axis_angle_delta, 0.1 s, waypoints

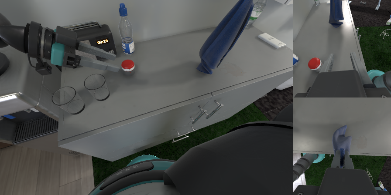R 404 -447 1179, 2 -1 -100, -5 -100 1, 7. L 363 -18 1066, 1 -82 -57, -100 -1 0, 42. Camera 75 -23 1299, 51 -18 -84, -33 -94 0

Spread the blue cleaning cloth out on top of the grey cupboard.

right position: 0.3 7.7 7.8; rotation: -0.68 -0.69 -0.24 2.9; gripper: 0.7
left position: 0.0 -0.1 0.0; rotation: 0.76 -0.09 0.64 0.8
